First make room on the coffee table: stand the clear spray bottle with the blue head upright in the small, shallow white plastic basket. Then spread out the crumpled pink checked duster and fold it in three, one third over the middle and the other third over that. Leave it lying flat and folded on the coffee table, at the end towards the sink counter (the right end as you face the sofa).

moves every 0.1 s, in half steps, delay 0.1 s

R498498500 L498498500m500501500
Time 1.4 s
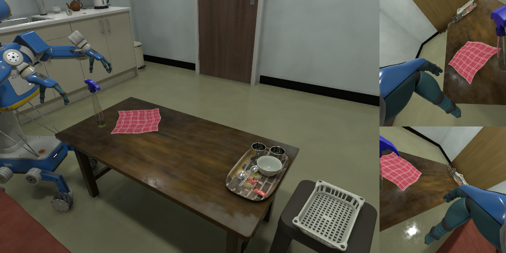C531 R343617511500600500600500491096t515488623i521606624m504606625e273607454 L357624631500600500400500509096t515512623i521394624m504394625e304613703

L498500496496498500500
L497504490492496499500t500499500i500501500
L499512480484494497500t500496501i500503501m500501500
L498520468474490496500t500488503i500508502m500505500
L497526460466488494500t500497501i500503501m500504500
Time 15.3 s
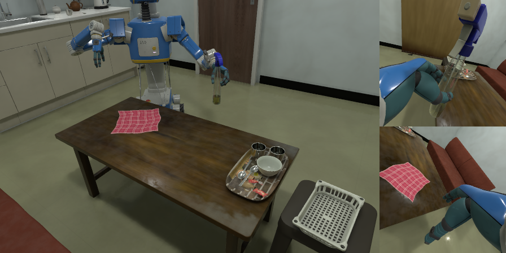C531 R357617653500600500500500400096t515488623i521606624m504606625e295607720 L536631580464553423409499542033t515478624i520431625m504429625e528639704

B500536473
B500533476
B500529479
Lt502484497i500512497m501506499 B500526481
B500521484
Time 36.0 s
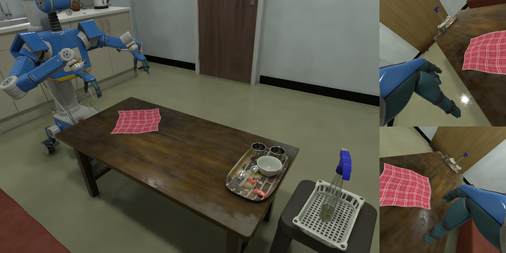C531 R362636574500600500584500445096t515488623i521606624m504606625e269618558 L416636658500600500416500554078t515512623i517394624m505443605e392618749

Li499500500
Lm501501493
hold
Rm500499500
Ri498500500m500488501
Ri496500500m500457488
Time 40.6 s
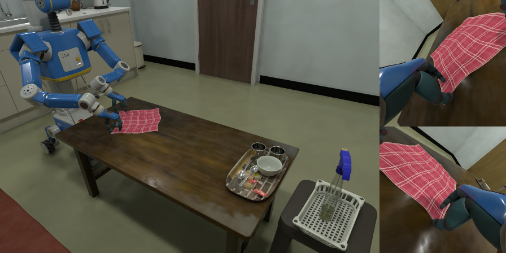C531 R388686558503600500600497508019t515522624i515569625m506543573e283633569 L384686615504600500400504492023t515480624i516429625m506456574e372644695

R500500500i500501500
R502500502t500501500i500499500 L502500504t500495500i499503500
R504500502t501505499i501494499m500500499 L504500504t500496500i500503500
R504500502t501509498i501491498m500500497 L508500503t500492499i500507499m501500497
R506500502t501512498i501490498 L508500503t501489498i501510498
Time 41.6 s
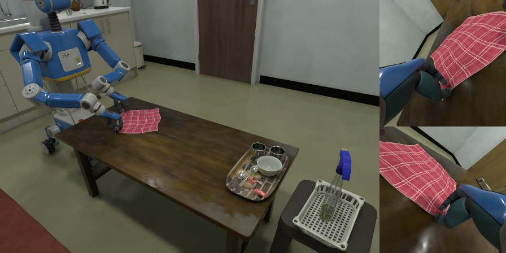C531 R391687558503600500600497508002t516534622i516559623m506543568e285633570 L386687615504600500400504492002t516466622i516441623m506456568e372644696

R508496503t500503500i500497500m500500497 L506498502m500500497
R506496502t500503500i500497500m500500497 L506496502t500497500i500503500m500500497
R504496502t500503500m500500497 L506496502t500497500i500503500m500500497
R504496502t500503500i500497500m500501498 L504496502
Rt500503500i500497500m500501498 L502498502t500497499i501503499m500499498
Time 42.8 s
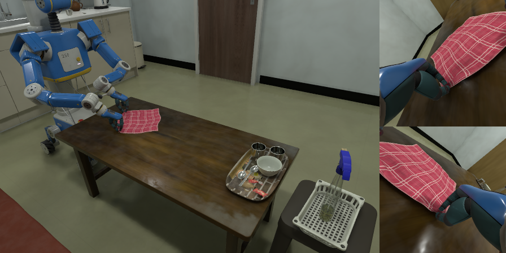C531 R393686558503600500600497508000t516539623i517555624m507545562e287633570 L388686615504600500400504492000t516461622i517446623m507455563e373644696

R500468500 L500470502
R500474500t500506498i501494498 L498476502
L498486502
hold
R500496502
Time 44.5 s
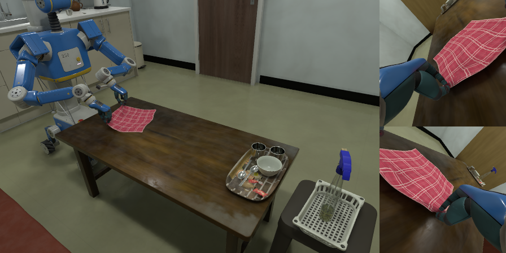C531 R370680573501600499597499477000t516540623i516555624m507545562e264636567 L384680629500600500403501523000t516461622i517446623m507455563e381643715

R434500557500530502500 L491500539500530500500
R436504558500532500500 L492502535500530500500
R436504560502532500500 L492504533500532500500
R438504558502530500500 L490506531500530500500
R440504554500526502500 L488506531500528500500
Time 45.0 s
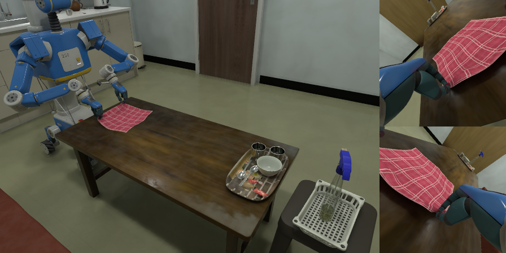C531 R354681588501600500587499451000t515540623i516555624m507545562e253644572 L382681637500600500413501549000t516461622i517446623m507455563e384641730

R443508546500522502500 L482506527500520502500
R448508538500516502500 L476506524500514502500
R460508525 L473506516500508500500e499500514
R473504514 L477504512
R486502505
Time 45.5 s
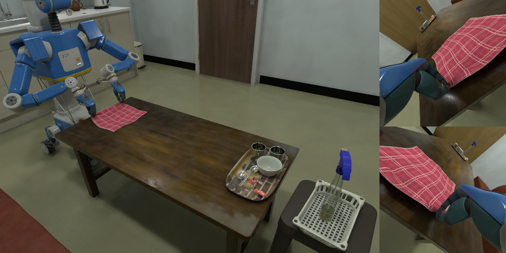C531 R342683596500600500581500442000t515540623i516555624m507545562e246649576 L376683642500600500419500558000t516461622i517446623m507455563e384640737

L494498502
R498498502
hold
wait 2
R508484495e511490491 L506484496
R515470489e521486485 L513470491
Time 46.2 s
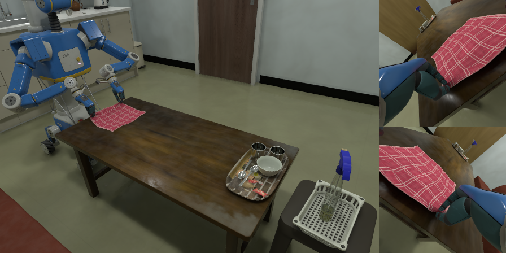C531 R342683596500600500581500442000t515540623i516555624m507545562e247648576 L376683642500600500419500558000t516461622i517446623m507455563e384640736

R525456482 L525458484
R531456478 L533456478
R540464471 L542464471
R548480467 L548480467
R552494466 L552494464
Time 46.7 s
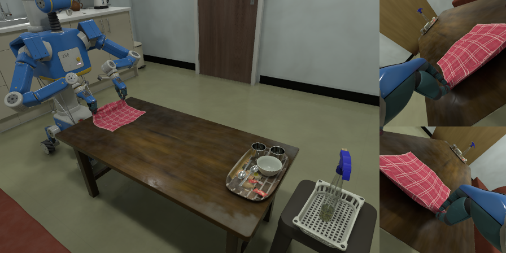C531 R351675590499600500581501442000t515540623i516555624m507545562e255645572 L385675636500600500419500558000t516461622i517446623m507455563e387636731

R552502466 L552500464
R546510467 L546510469e507492478
R540518471 L538520473e503496480
R531528480 L531530480e499502484
R525532484 L525532482
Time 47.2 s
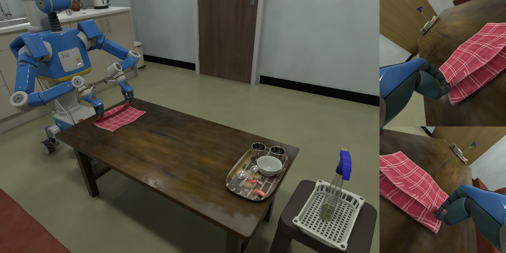C531 R362678582499600500581501442000t515540623i516555624m507545562e263645573 L396679628500600500419500558000t516461622i517446623m507455563e388634726

R517530489 L519528487
R513524491 L513522491
R506512494t500502499i500497499m500500502 L508512497t499500500i499500500m500500502
Rt500496501i499504501m500499507 L502504500t499505502i499495502m500501504
Rt500491501i499508501 Lt499508502i498492502m500501509
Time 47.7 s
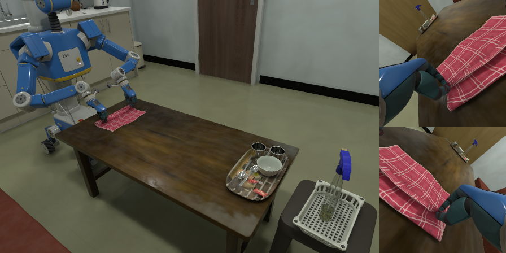C531 R365684580500600500581501442000t515539623i516555624m507545563e264646574 L399684626500600500419500558000t516461622i517445623m507455564e387636725

Ri499509501m500499509 Lt500508502i499492502m500501506
Rt500494501i499505501 Lt500505501
R502496500m500499504 L500496500m500500502
R510498493m500500502 L510498493m500500502
R521498487 L521498485m500500502
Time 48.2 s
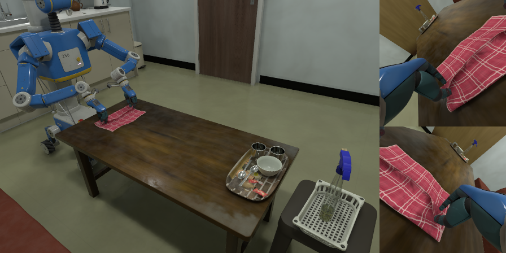C531 R366684579500600500581500442008t515530624i515563626m507543574e265646574 L400684626500600500419500558008t515469624i516437625m507457572e387636724

R531500480 L533498478m500500502
R538498473 L538498473m500500502
R542498471 L542500473
R542496471t500498500i500502500 L540498473t500503500i500498500
R535486478e532484496 L532484476
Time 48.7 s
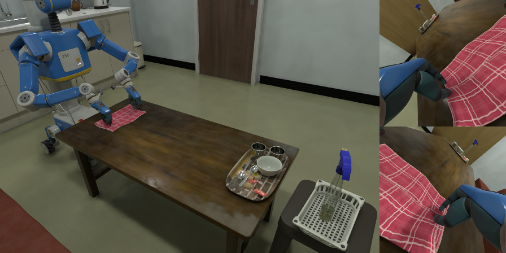C531 R375684572499600500581501442008t515530624i515563626m507544574e273644574 L409685619500600500419500558008t515470624i516436625m507457574e388634718

R525470484t500495500i500505500e526480492 L523472484t500505500i500496500
R513460489e517480491 L513460491
R506458496t500495500i500505500 L506458498t500505500i500495500
R504458498 L502458500
R504460500t500496500i500504500 L500460500t500504500i500496500
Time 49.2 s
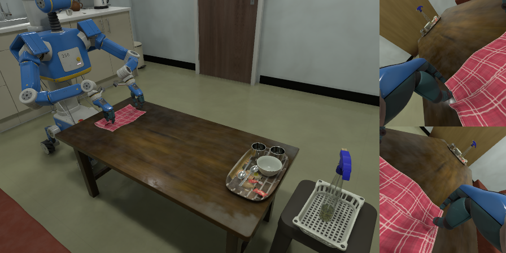C531 R379677570500600500581500442016t515525624i515569626m507544574e276641572 L413677616500600500419500558017t515476624i516431625m507457574e389630715

R502464500 L500464500
R502470500 L502472500
R500482500 L500482500
R500492500
hold
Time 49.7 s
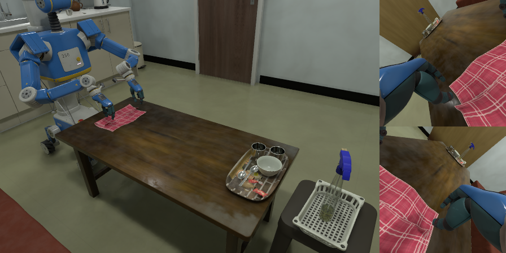C531 R379671569500600500581500442021t515522624i515572626m507544574e278638571 L413671616500600500419500558021t515478624i516428625m507457574e391628715

hold
R503522490500500502500 L507522489502500502500
R508546477502500504500 L512546477504500504500e492506468
R508566477 L512564475
R507566483502500502500 L509564483502500502500
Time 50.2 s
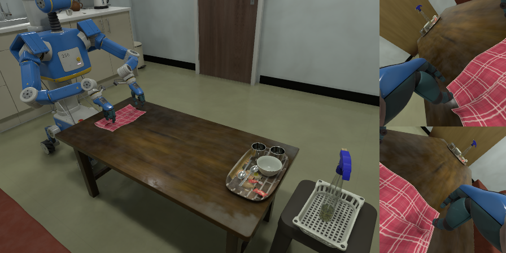C531 R381677566498600501581502442021t515522624i515572626m507544574e278639571 L414677613498600502419498558021t515478624i516428625m507457574e390628712

R502548494 L502550496500500502500
R500526500t500502500i500498499 L500528502t500499500
R496510504t500506500i500494499m500500499 L496510502t500495499i500504499m500500499
R494502504t500505500i500495500m499500500 L494500504t500495500i499505500m499500500
R492500505i500497500 L492500505
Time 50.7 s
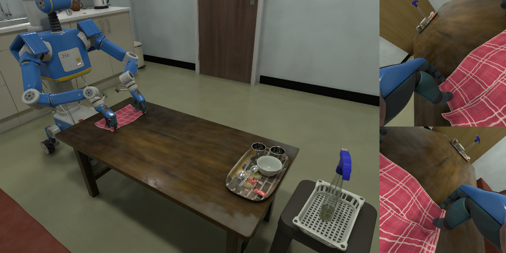C531 R381686565498600502581503442015t515526624i515569625m507544574e278642574 L415686612497600502419497558017t515475624i515431625m506457574e387632709

R492500505t501506499i501493499m500500497 L494500506t500497501
R492500505t501509498i501489498 L494500506t500497500i500505500
R492500505t501506499i501493499m500500497 L492500507t500496500i501506500
R492498505t500507498i501492498m500500497 L492500507t500495500i501506500
R492498507t500506499m500500497 L492502507i501506500
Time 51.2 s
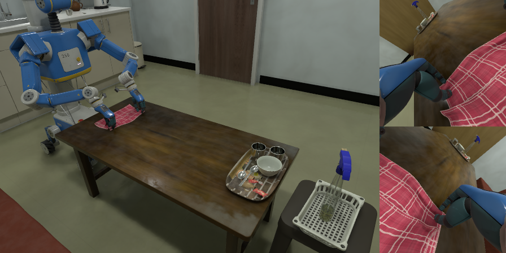C531 R379687566497600502581503442003t516534623i516560624m506544570e277643574 L413686613497600502419497558009t515470624i516435626m506457574e387633711

R494498506i500495499m500500497 L492502507t500496500i500506500
R496496504m500500497 L492502507t499496500i500507500
R496496504t500504499i500496499m500500497 Lt499496500
R496498502t500505499i500495499m500500497 L494502504t500498500
R496498502i501495499m500500497 Lt500496499i501508498
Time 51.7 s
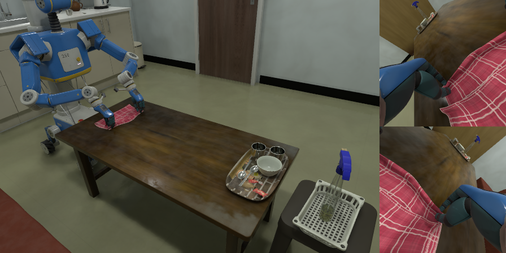C531 R378687567497600502581503442000t515537623i516557624m506544566e276643574 L412686614498600502419497558001t515465624i516441626m506457574e387633711

Rm500501498 Lt501492497i502511496m501500497
Rt501504499i501496499m500501498 Lt501491497i502512496
Lm500500497
Lt500493498m500500497
R500496500t500504499i500496499 Li501508497m500500497
R500488500 L498488502m500500497
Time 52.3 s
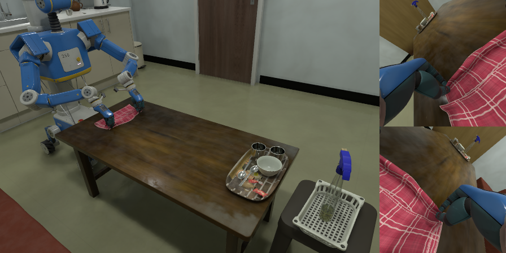C531 R378687567497600502581503442000t516539622i517554624m506545563e275643574 L412687614497600502419497558000t515462624i517447625m506457570e387633712

R500478502 L498478502t501492498m500500497
R500470502t501505499i501495499 L500470502m500500497
R498470502 L500472500m500500497
R498480500i501495498 L500480500m500500497
Rt501507498i501494498 Lt501492497i502509497
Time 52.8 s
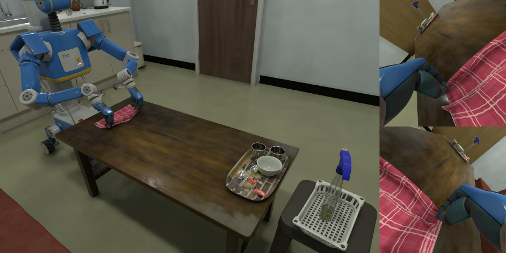C531 R378682567497600502581503442000t516539623i517554624m506545563e276642573 L412682614497600502419497558000t516462624i517447625m506457566e388632712

L500496502m500499498
hold
Lm500499499
Rt500507498 Lt500491497
R496492504 L496492504
R491480509498500498500e493492492 L489480509498500498500
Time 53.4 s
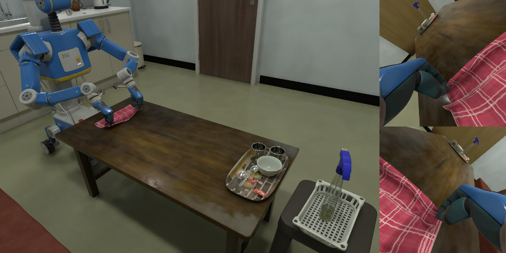C531 R378681567497600502581503442000t516540623i517554624m506545563e276642572 L412681614497600502419496558000t516462624i517448625m506455563e388631712

R479472515498500496500i501493498 L477472516496500496500
R468472524498500496500 L466472524496500494500e506498528
R458482529498500498500 L458482531e504502530
R456494531i501493497 L454494533e500508528
R458508529t501508497 L458508531e494514524
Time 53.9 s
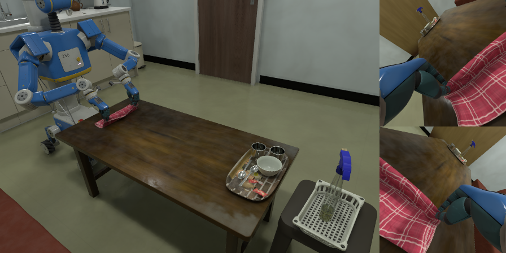C531 R370677573500600500581500442000t516539623i517554625m506545563e269642571 L404677620500600500419500558000t516462624i517448625m506455563e389632719

R466520524 L464520526e491516521
R473526520500500500500 L471526520
R481524515 L481526515
R487518509t500506498m500500501 L487518509t500492498i500507497
Rt500501499i500499499m500500502 Lt500498499i500501499m500501504
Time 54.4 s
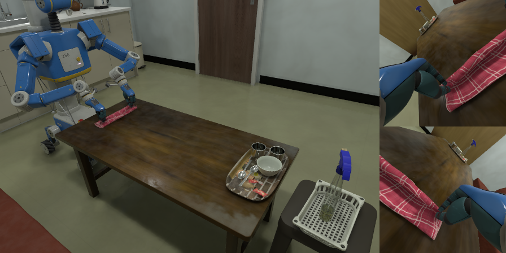C531 R364682577500600500581500442000t516540623i517554624m506545563e262645572 L397683625500600500419500558000t516462624i517448625m506455563e387635723

R498500502t500494501i499506501m500499507 Lt499505500i498493500m500499506
Rt499491501i498509501m500497508 Lt500508501i499489501m500501507
Rt499491501i498509501m500499509 Lt499509501i498489501
Lt500505501i499494501m500500503
Rt500498500i500502500 Lm500500502
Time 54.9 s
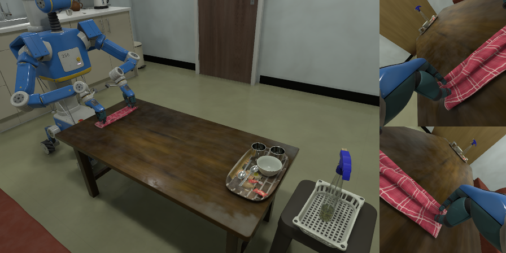C531 R364683578500600500581500442007t515531624i515563625m507543573e262645573 L397683625500600500419500558009t515470624i515437626m506456571e387636723

Lm500500502
R494498504 L494498504t500499500m500500502
R483498513 L483498513m500500502
R469498522 L469500522
R458500529 L458500529
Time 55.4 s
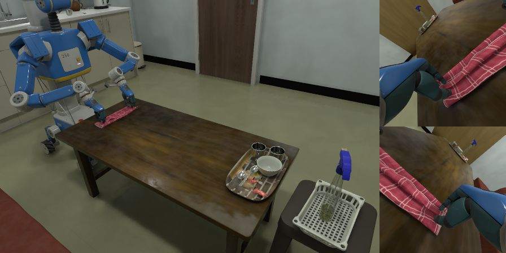C531 R361683580500600500581500442008t515530624i516564625m507543574e260645573 L394683627500600500419500558009t515470625i515436626m507456573e387637725

R450498533 L452498535t500501500m500500501
R448494534 L451492539
R450476525t500497500i499503500 L459478541t500504500i500497500e502496526
R455450513 L474452538
R462430499t500494500i499506500 L490430535t500505500i500494500
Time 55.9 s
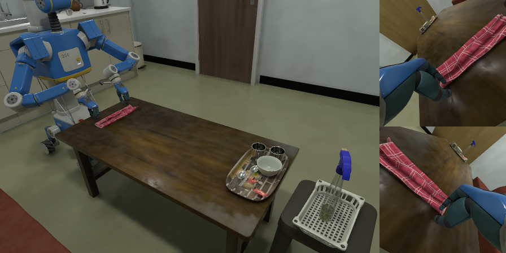C531 R350680586500600500581500442010t515529624i515565625m507543574e252646574 L384681635500600500419500558011t515472625i515435626m507456574e385638731

R467420492i500504500e486462473 L496420534
R467418492t500494500i500506500 L498418534t500505500i500494500
R467418492 L498418534
R469426492t500495500i500505500 L496424532t500505500i500496500
R476436494 L496436526
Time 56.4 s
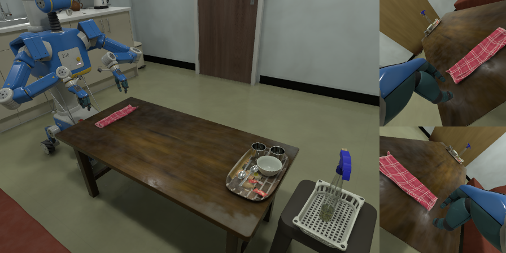C531 R340659584500600500581500442021t515521624i515573625m507543574e246636567 L383660644500600500419500558022t515478625i515428626m507456574e390629737

R482454495 L499454520
R490476499 L499476510
L500492504
hold
hold
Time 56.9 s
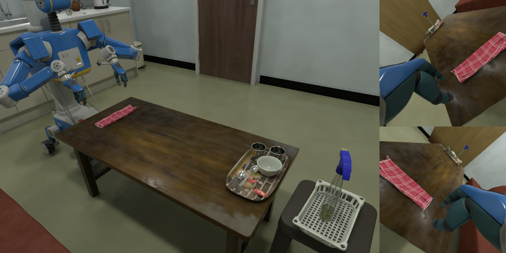C531 R338654584500600500581500442024t515519624i515574625m507543574e246633565 L383654647500600500419500558024t515480625i515426626m507456574e391627738

hold
hold
hold
hold
hold
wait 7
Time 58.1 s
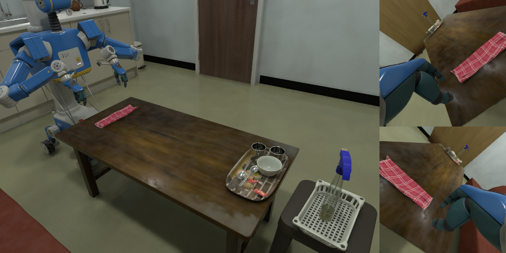C531 R338654584500600500581500442024t515519624i515574625m507543574e246633565 L383654647500600500419500558024t515480625i515426626m507456574e391627738

hold
hold
hold
hold
hold
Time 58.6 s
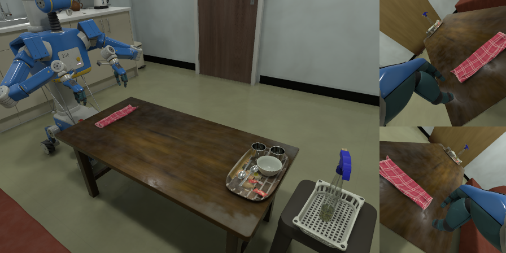C531 R338654584500600500581500442024t515519624i515574625m507543574e246633565 L383654647500600500419500558024t515480625i515426626m507456574e391627738

done
